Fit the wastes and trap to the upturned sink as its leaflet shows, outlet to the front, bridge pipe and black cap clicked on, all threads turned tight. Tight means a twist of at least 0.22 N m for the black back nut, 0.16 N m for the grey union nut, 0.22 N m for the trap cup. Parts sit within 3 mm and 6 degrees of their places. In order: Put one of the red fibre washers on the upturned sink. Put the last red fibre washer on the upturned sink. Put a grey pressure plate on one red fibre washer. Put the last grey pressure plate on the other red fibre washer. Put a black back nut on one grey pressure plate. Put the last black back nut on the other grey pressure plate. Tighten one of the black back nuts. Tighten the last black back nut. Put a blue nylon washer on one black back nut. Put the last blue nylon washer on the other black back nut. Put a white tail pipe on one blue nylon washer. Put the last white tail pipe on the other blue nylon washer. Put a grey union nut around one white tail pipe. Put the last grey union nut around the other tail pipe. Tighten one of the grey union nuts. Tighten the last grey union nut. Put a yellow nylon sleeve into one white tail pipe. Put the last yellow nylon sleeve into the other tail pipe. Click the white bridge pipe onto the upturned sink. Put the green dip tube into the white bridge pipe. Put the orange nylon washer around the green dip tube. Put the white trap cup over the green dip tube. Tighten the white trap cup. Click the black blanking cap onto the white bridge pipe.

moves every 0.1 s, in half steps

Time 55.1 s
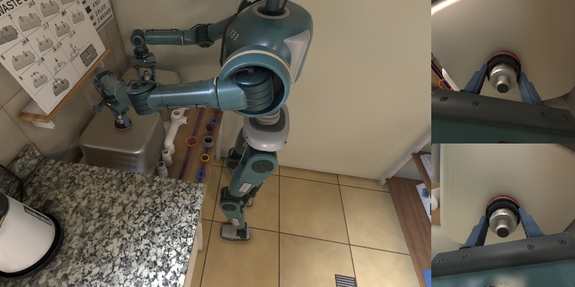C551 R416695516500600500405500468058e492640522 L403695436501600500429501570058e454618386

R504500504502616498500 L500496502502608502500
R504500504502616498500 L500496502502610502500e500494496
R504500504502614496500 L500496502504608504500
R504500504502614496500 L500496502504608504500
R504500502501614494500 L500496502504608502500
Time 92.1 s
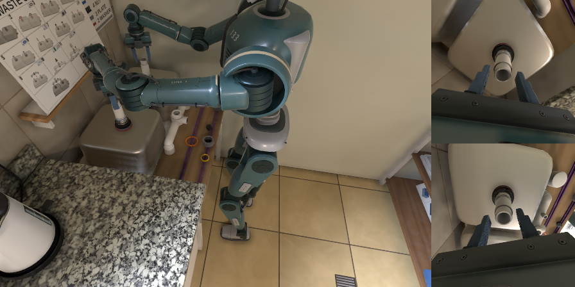C551 R416666516499600500598501522050e487639515 L403667436499600500540500408050e451607379

R525458491500506516500e534512543 L520448500500498500500
R545484484499508526500e565542548 L540478502500494500500e497482472
R560498474497512532500e588554552 L567510503500492498500
R571510467497514534500e602550556 L585534504500492498500
R579524462495516533500e613546549 L591548503500492500500
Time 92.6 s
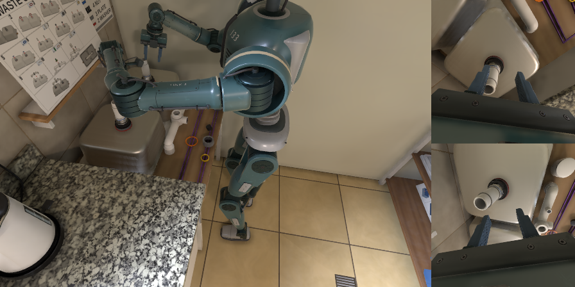C551 R431664509472596500595528512050e505649528 L419668437499600500545501411050e451605370

R584538457493516527500e617548529 L591554503500490500500
R586548457492516521500 L591554503500490498500
R587556461491518515500 L591556503500490498500
R585560465491518509500 L589558503500490498500
R585566469492518503518 L589560503500492498518
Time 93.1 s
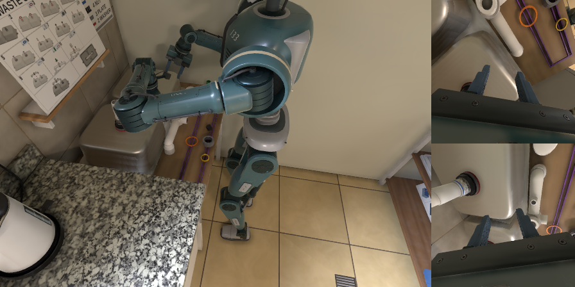C551 R454678499457590498590543495050e536660531 L443683438500600500553500415050e452613365

R584570474494518497500 L589558505500492500500
R586574477493518491500e589508487 L589558505500490500500
R587576483492520485500e583500488 L589558503500490498500
R588576491492520483500e579496486 L589558503500490498500
R588576497494520479500e573492487 L589558505500490500500
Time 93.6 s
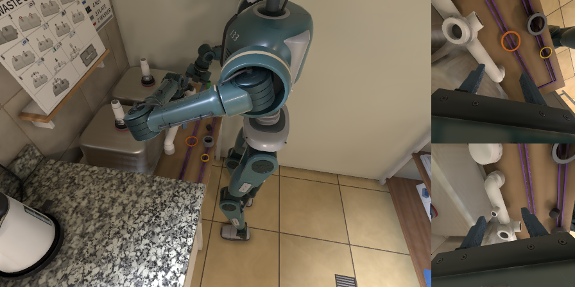C551 R478698494467594499592532475068e561662527 L468699439500600500561500421068e455624367

R591576507495520474500 L589560505500490500500
R592570519495522472500 L587558503500490500500
R591562529497522472500 L585556504500492500500e523548528
R588554539499520470500 L583554506500492500500e525546528
R574540541499518474500 L569548505500492498500
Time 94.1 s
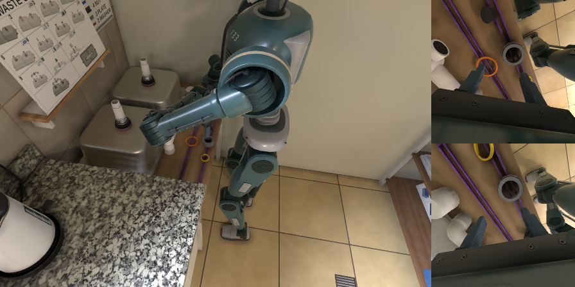C551 R502715502493600500590507456068e577657525 L491715441500600500567500426068e461638374

R554524535500514480500 L553536503500494498500
R532512523501510488500 L532522501500496500500
R513504511
R504502502500500498500 L502502500
hold
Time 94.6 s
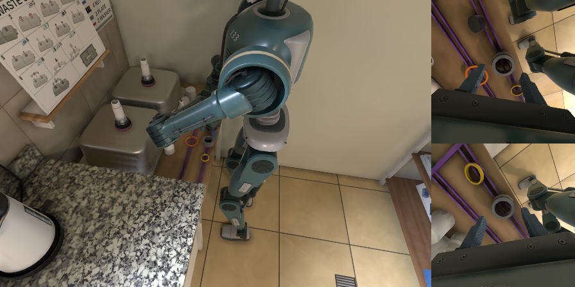C551 R508718506500600500587500451068e580655526 L496719441500600500569500428068e465643376

R500500500
hold
hold
L500500498
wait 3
R500512500 L500512498
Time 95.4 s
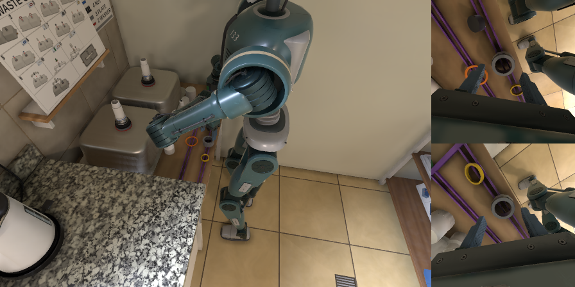C551 R508718506500600500587500452068e580655526 L496719441500600500569500428068e465643376

R500524500e496502500 L500524498
R500536500 L500536498
R500542500 L498542498
R500538498 L500538500
R498526500500500500473 L500528500500500500473
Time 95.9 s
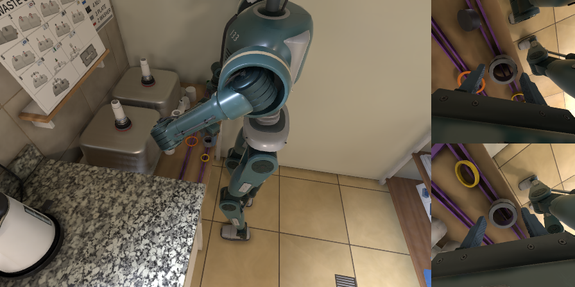C551 R508728505500600500587500452068e579656524 L496729440500600500569500428068e467646376

R500516500 L500516500
R500510500 L500510500
hold
hold
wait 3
R498482500500500502500 L500484500
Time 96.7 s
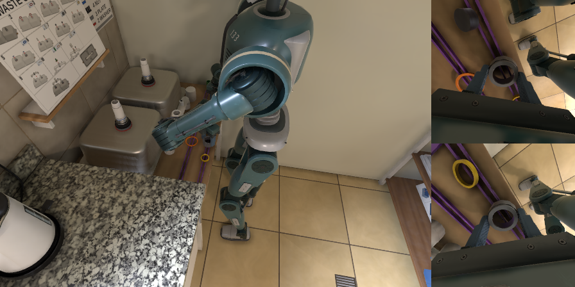C551 R508729506500600500588500452055e579657524 L496730440500600500569500428054e468647377

R490460499501500506500 L496464498500498500500
R462440500501500512500 L479446492500488500500
R434430501504498520500e475504515 L460440484500478500500
R414428503505496526500e463508514 L442434480500470500500
R408430501503494526500e457514510 L430430479500466500500
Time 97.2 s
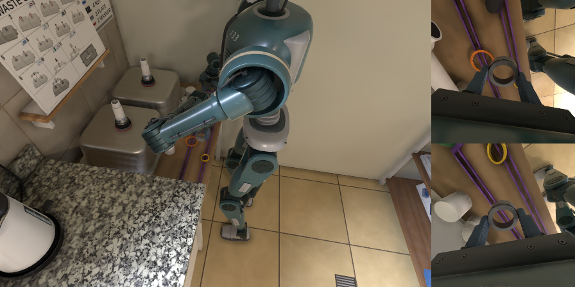C551 R493712506484599502587515454055e575657526 L486714437500600501581501441054e463641370

R404430502503492526500e448516507 L426426481500464500500
R404432502503490526500e442516508 L426426483498464498500
R404432502502490524500e437514510 L424428485498464498500
R406430501504488522500 L422428488500464500500
R408428503506486518500 L423428490500464500500e484452477
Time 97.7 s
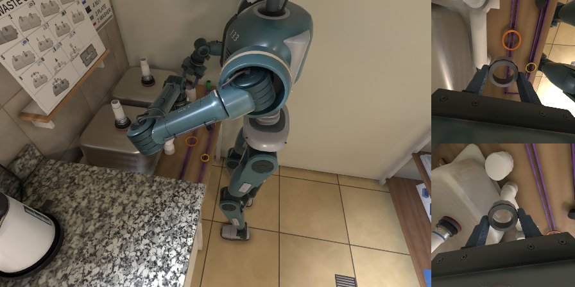C551 R467693506463593503586535463055e558661529 L466694432500600500596500472054e458629359

R410428505505484514500 L423430492498464500500
R412428507505482508500 L421430496500464500500
R414426506506480503500 L419432496500462500500
R416426508506478497500 L418434500500464500500
R419428512507478489500 L416436502500464500500
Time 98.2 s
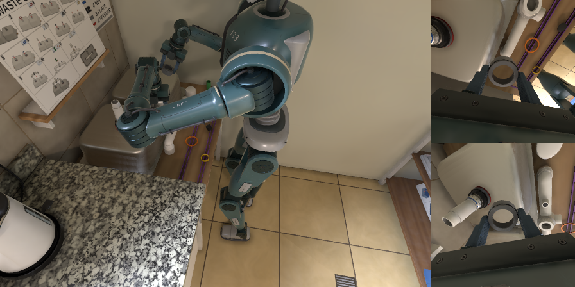C551 R444673508460592501590539482055e531659531 L444675431500600500600500506054e455618357

R421432514506476483500e376446506 L414438504498464500500
R423438514506476477500e381424516 L412442507498464500500
R427454517505476473500e393410517 L409448511500464500500
R434470519503478472500e408410507 L407456511500464502500
R441482516501480472500e419414498 L405470511500464502500
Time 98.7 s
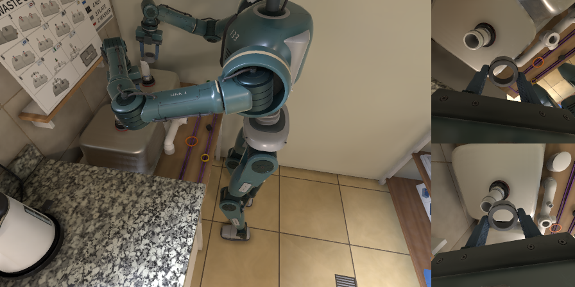C551 R424660512484599500599516504055e501639534 L420661434500600500592500540054e452610365

R449492513501482474500e430424487 L409486511500466500500
R461500510502486478500e445446477 L426500507500474502500
R472502505500490484500 L448508505500482502500
L474508501
L492502501500498502500
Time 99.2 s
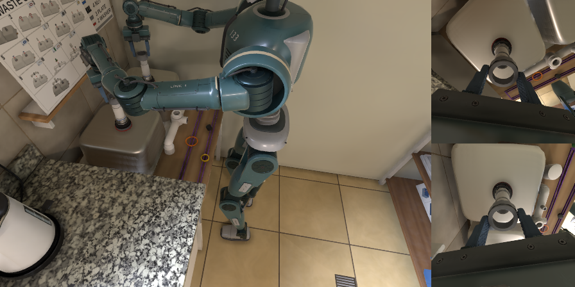C551 R417660514500600500599500514055e488626529 L405661435500600500583499555054e451608375

R500500500500500500500 L500500500
hold
hold
hold
hold
R501508506 L492504505
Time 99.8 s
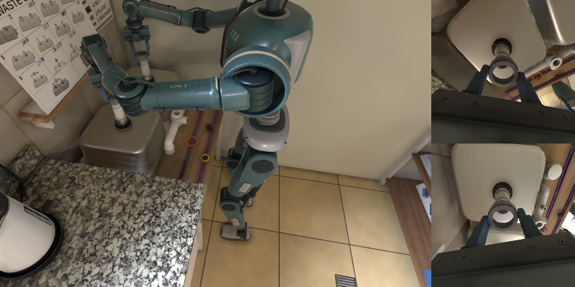C551 R417660514500600500599500514055e488626529 L405661435500600500583500555054e451608375

R501518510 L485510508
R501528508 L489518507
R500534504 L496524504
R500536500 L500530500
R500538500 L500534500
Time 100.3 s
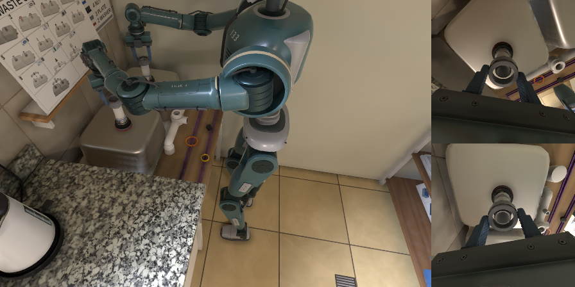C551 R417669516500600500599500514055e489629529 L403667436500600500583500555054e452610378

R500546500 L500538500
R500558500 L500542500
R500560500 L500548500
R500556500 L500554500
R500542500 L500554500
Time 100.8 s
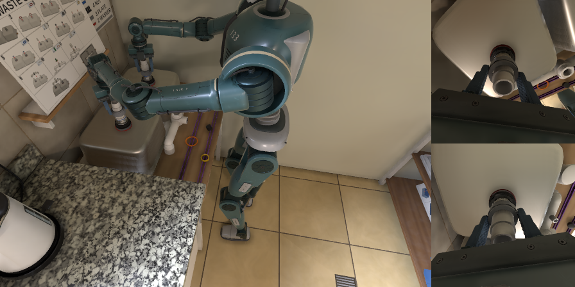C551 R417683516500600500599500514055e491634527 L403680436500600500583500555054e453616380

R500528500 L500548500
L500536500e503510510
R502504500 L500524500
L500510502
hold
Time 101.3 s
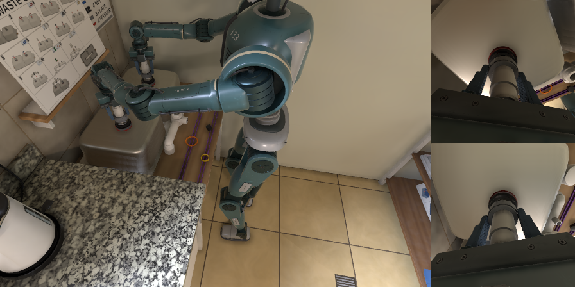C551 R416686516499600500599501514055e491635526 L403686436500600500583500555054e454619382

hold
L500506502500498500517
hold
hold
hold
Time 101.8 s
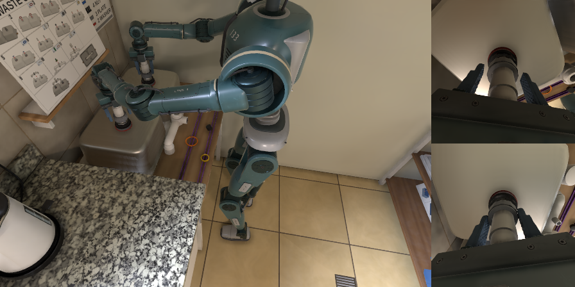C551 R416686516499600500599501514055e491635526 L403687436500600500583500556071e454620382

hold
hold
L500498500
hold
L500498500
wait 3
L500500498500500500460
L500500498500500500460
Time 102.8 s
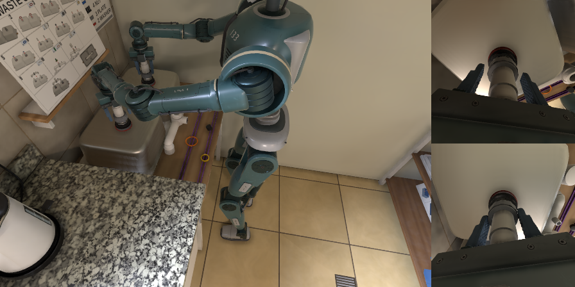C551 R416686516499600500599501514055e491635526 L403686436500600500583500556067e454619382

L500500500500500500460
L500500500500500500460
L500500500500500500490
L500500500500500500490
L500500500500500500490
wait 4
R502502500500516498500 L500500500500542500500
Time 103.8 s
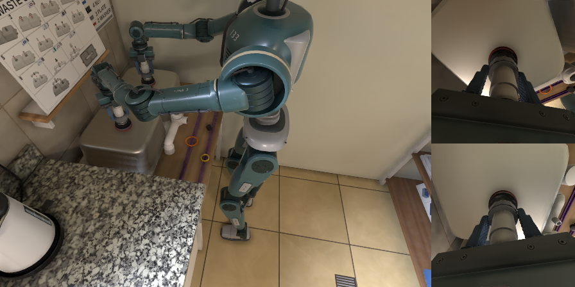C551 R416686516499600500599501513055e491635526 L403686436500600500585500553054e454619382

R502502500502534498500 L500500500502582500500
R502502500502540498500 L500500500502598502500
R502502500500540498500 L500500502502598502500
R502502500500540498500 L500500502500600502500e498492500
R504502500500540498500e500500500 L502500502500600502500
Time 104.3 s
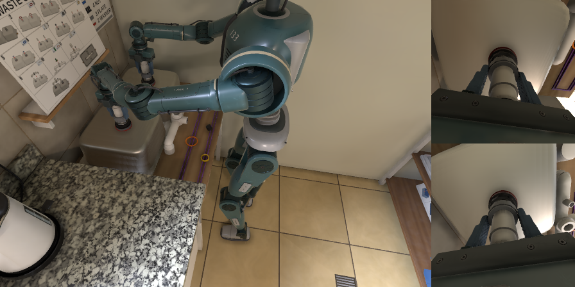C551 R416685516499600500597501476055e491637525 L403686436500600500594500466054e454619382

R504502500500540498500 L502500502502598502500
R504502500500542498500 L502502502502598502500
R504502500500542498500 L502502500502600504500
R504502500500540498500 L504502500504600504500
R504502500500540498500 L504502500504600502500
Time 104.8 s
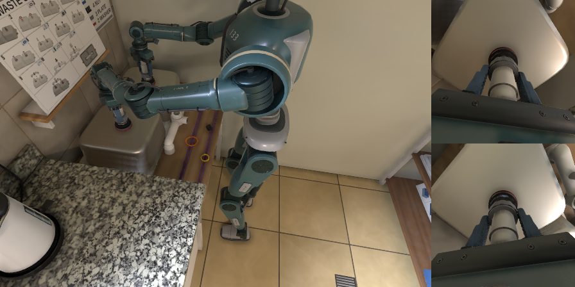C551 R416685516499600500581501442055e492638524 L403687436500600499529499404054e454618383

R504504500500540496500 L504502500504598500500e497494492
R504504500500540496500 L504502500504598500500
R504504500500530496513 L504502500504584500513
R504504500500478498500 L504502498504516500500
R502500500498420500500 L502500498502440500500
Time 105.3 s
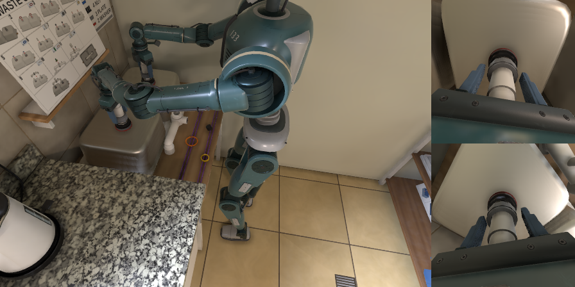C551 R417686516500600500578501437068e492639523 L403687436500600500480500402067e453617382

R500496500498392500500e498480516 L500500500500402498500
R498498500498390500500 L500500502500396498500
R498500500498388500500 L500500500500396498500e500500500
R500500500498390500500 L500502500500398498500
R500498500498388502500 L500500500500396500500
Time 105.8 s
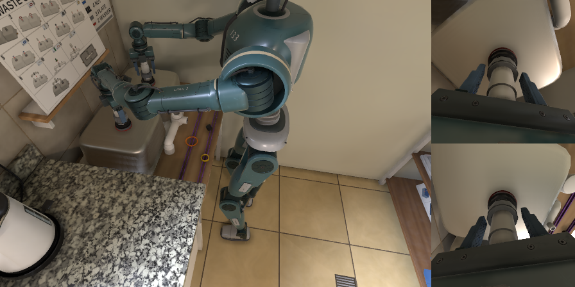C551 R417686516500600500594500535068e491635527 L403687436500600500569500427067e454618382

R500498500498388502500 L500500500498398500500
R500500500500388502500 L500500500498396498500e502500502
R500500500500388500500 L500500500500396498500
R500500500498388500500e497482510 L500500500500396498500
R500500500498390500500 L502500500500398498500
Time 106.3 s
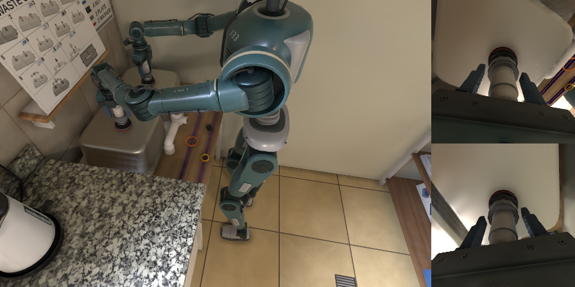C551 R417686515500600500526500597068e491631529 L403687436500600500600500506067e454619382

R498500502498390502500 L500500500500396498500
R500500500498388502500 L498500500500396498500e500500502
R500498500500388502500 L500500500500396498500
R500498500500388500500 L500498502498398500500
R500500500500390500500 L500500500498398498500
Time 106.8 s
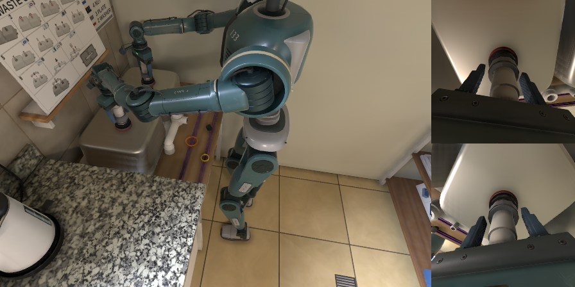C551 R417686516500600500423500564068e491628531 L403687436500600500543500590067e454620382

R500502500498388500460 L500502500500396498460
R500500500498388502460 L500502498500396498460e502502496
R498498500498396502460 L500500498500404500460
R500498500500436500460 L500498500500440500460
R502500500500476500490 L500498498500478500490
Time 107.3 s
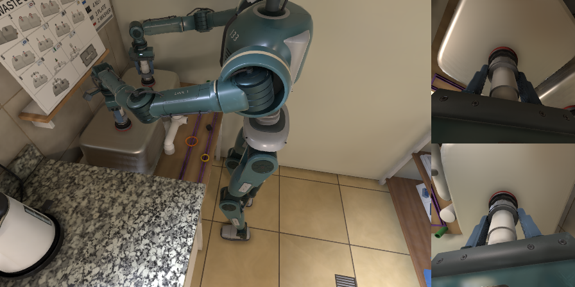C551 R417686516500600500401500488055e490627532 L403687436500600501470499595055e455622382

R502500500500496500490e498492504 L500498498500496500490
R502500500500500500490 L500498498500500500490
hold
hold
hold
R502500500502548500500 L500498498500544500500
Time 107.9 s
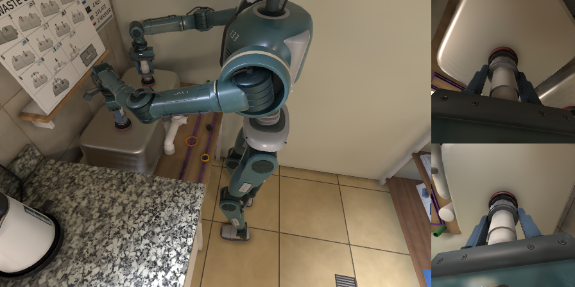C551 R417686516500600500400500491055e490626532 L403687436500600501472499596055e455622382

R502500500502594498500 L500498498500588502500
R502500500502612498500 L500498498500604502500
R502500500502612498500 L500498498500604502500e496488500
R502500500500612498500 L500498498500604502500
R502500500500612498500 L500498498500604502500
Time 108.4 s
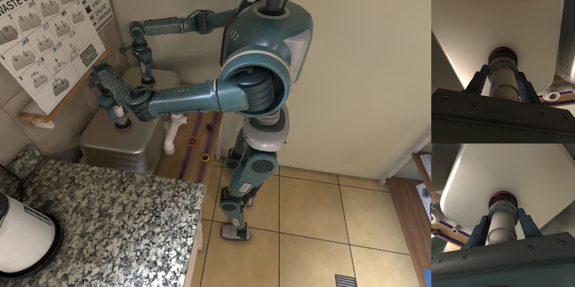C551 R417686516499600500441499581055e491628531 L403687436500600500563500578055e454620382

R502500500500612498500 L500498500502604502500
R502500500500612498500 L500498500502604502500
R502500500500612496500 L500498500500602502500
R502500498500612496500e497506494 L500498500500604502500e498490500
R502500500500610498500 L500498500502602502500
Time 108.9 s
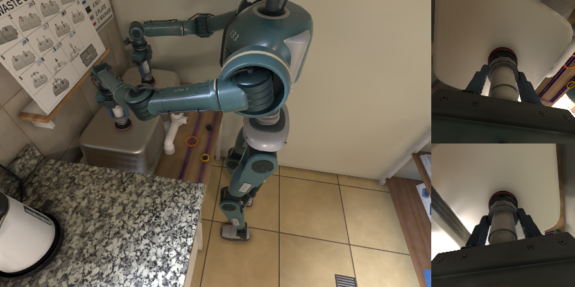C551 R416686516500600500540500592055e491631529 L403687436501600500600499492055e454619382

R502500500500612498500 L502498500502604504500
R502500500502612498500 L502498500502604504500
R502500500502612498500 L502498500500604504500
R502500500502612498500 L502498500502604504500e497492492
R502500500502612496500 L502498500502604504500
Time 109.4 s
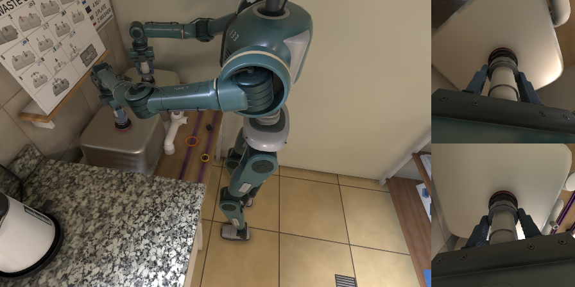C551 R416686516499600499599501511055e492635527 L403687436500600499551499414055e454618383

R502502500502612496500 L502498500502604502500
R504502500502612496500e497510486 L504498500504604502500
R504502500502612496500 L504498500504604502500
R504502500499596494513 L504498498504590500513
R504502500500518496500 L504498498504518498500
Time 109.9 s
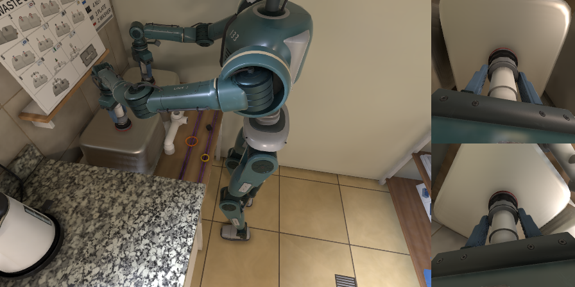C551 R417686516499600500569501428060e492639524 L403687436500600499468499405061e454618383

R502500498500436498500 L502498498502440498500e499498494
R498498500498396500500 L500502500502404500500
R500500500498388500500e498480516 L498500502500396500500
R500498500498388500500 L500500502500396498500
R500498500498388500500 L500500502500396498500
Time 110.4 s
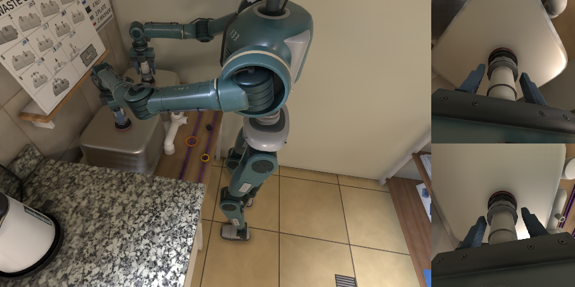C551 R417686516500600500599500515068e491635526 L403687436500600500554500416068e454618382

R500500500498388500500 L502502500500396498500
R500498500500388502500 L500500500500398498500e500500498
R500498500500390502500 L500500500500398498500
R500500500498388500500 L500500500498396498500
R498500500498388500500e497482508 L502500500498396498500
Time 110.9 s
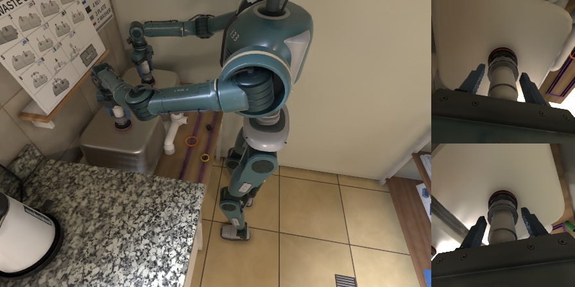C551 R417686516500600500546500589068e491632529 L403687436500600500599500486068e454619382

R500500500498388500500 L500500500500396498500
R500498500500390502500 L500500500500396500500
R500500500500388502500 L500500500500396498500e500500500
R500500500498388500500 L500500500500396498500
R500500500498388500500 L498500500498398498500
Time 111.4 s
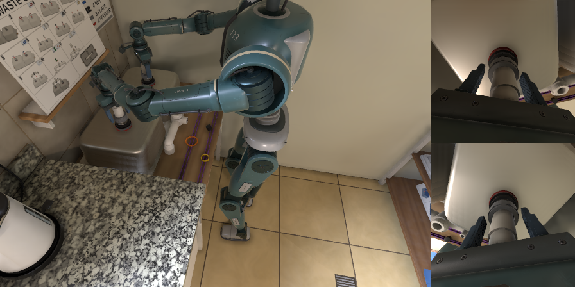C551 R417686516500600500438500578068e491629531 L403687436500600500560500580068e454620382

R498500500500388502500 L500500500500398498500
R500500498500388502500 L500500500500396498500e500502498
R500500500498390500500e497486506 L500500498500396498500
R500498500498388500500 L500498500498396498500
R500498502500388502500 L502500500498396498500
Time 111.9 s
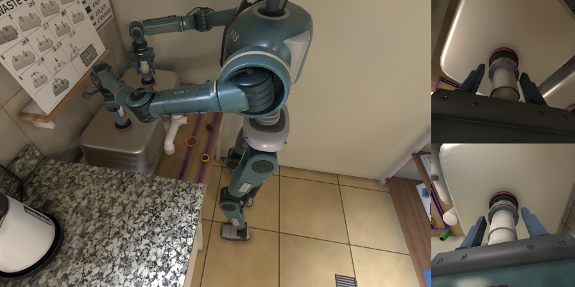C551 R417686516500600500401500485068e490626532 L403687436500600500468500595068e454621382

R500500500500388502460 L502502502500396500460
R498500500498388500460 L500500500500396500460
R498500498498396500460 L498500498500404498460e500500500
R500500498500436502460 L500500498500440498460
R502500500500476502490 L500500498498478500490
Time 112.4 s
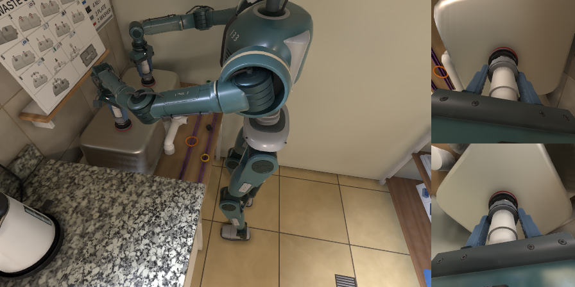C551 R417686516500600501443500418055e490624532 L403687436499600501412499547054e455622382

R502500500500496500490 L500500498498496500490
R502500498500502500490 L500500496500500498490
R502500498498502500500
hold
hold
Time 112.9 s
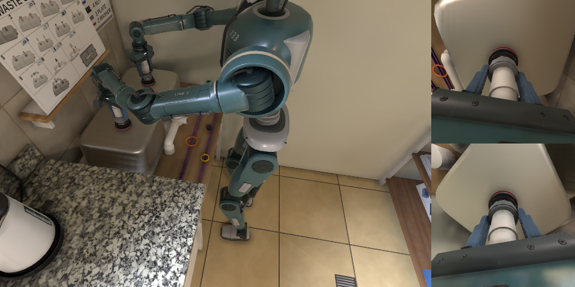C551 R417686516500600501443500418055e490624533 L403687436500600501411499546054e455622382

R502500500500546498500 L500500498498544500500
R502500500500594498500e500502498 L500500496498586500500
R502500498500612498500 L500500496500602502500
R502500498500612498500 L500500498500606502500
R502500498500610498500 L500500498500604502500
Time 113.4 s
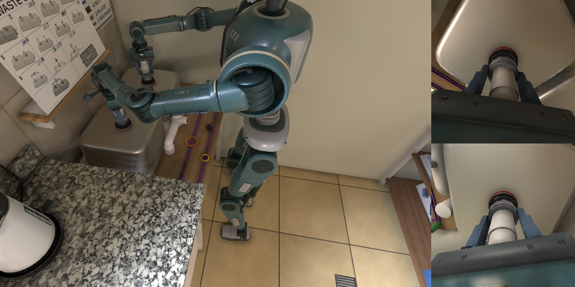C551 R417686516500600500402500479055e490626532 L403687436500600500462500593054e455622382

R502500498500612498500 L500500498500604502500e498492498
R502500498500612498500 L500500498502604502500
R502500498500612496500 L500500498502604502500
R502500498500610496500 L500500498502602502500
R502500498500612496500e497504494 L500500498502604502500e497492492
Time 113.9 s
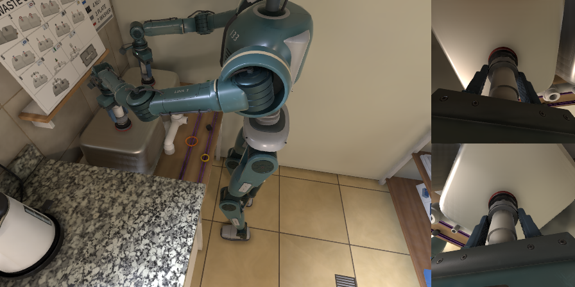C551 R417686516499600501441499581055e491629531 L403687436500600499563501578054e454621383

R502500498500612496500 L500500498502604502500
R502500498500612496500 L500500500502604500500
R502500500500612498500 L500500500502604500500
R502500500500610498500 L500500500502604500500
R502502498500612498500 L502500500502604500500e500492496
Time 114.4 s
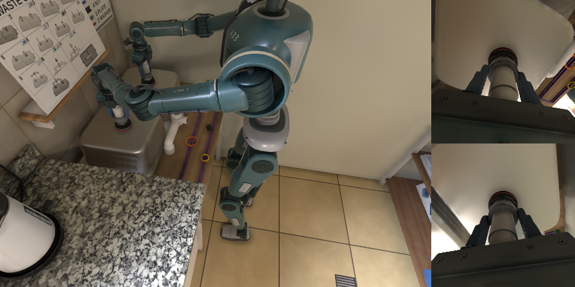C551 R416686516500600501540499592055e491632529 L403687436500600500600500492054e454620382

R502502498500612498500 L502500500502604502500
R502502500500612498500 L502500500502602502500
R502502500500614498500e501510494 L502500500500604502500
R502502500500612498500 L502500500500604502500
R502502500502612498500 L502500500502604502500
